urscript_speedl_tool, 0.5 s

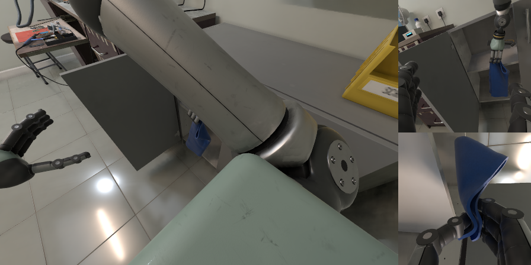R -3 502 513, -14 92 36, -73 14 -66, 0, tips 0 1 141, 23 15 147, 0 18 149, -23 15 147. L -365 306 230, 55 8 83, 73 43 -53, 126, tips 0 76 145, 23 -74 147, 0 -74 147, -23 -74 147. Camera 1033, 0 78 63, 100 0 0

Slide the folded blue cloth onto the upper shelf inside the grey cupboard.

speedl(in_tool([-0.019, -0.142, 0.080, 0.49, 0.04, -0.14]), a=5) # right
rq_move(255) # right
set_thumb([0.000, 0.000, 0.000]) # right
set_index([0.000, 0.000, 0.000]) # right
set_middle([0.000, 0.000, 0.000]) # right
set_ring([0.000, 0.000, 0.000]) # right
speedl(in_tool([0.000, 0.000, 0.000, 0.00, 0.00, 0.00]), a=5) # left
rq_move(0) # left
set_thumb([0.000, 0.000, 0.000]) # left
set_index([0.000, 0.000, 0.000]) # left
set_middle([0.000, 0.000, 0.000]) # left
set_ring([0.000, 0.000, 0.000]) # left
